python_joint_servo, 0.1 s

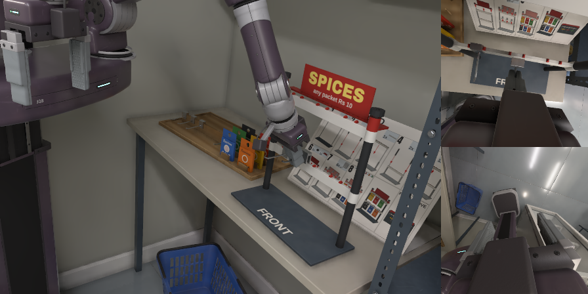R joints 0 -1 -5 140 1 46 0, 298 -186 418, 1 1 -100, 0 -100 -1, 94. L joints 3 52 16 86 106 -27 -56, 551 316 187, 25 45 -86, 87 -50 -2, 3. Torso joints 861. Base. Camera 767 -573 601, -40 82 -41, 88 47 10
right.servo_j([-0.003, -0.017, -0.084, 2.435, 0.010, 0.801, -0.003])
right.gripper.move(0.094)
left.servo_j([0.060, 0.914, 0.274, 1.503, 1.851, -0.474, -0.973])
left.gripper.move(0.003)
torso.move(0.861)
base.move(0.000, 0.000, 0.000)

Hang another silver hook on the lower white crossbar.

left.servo_j([0.065, 0.920, 0.278, 1.491, 1.833, -0.476, -0.961])
left.gripper.move(0.000)
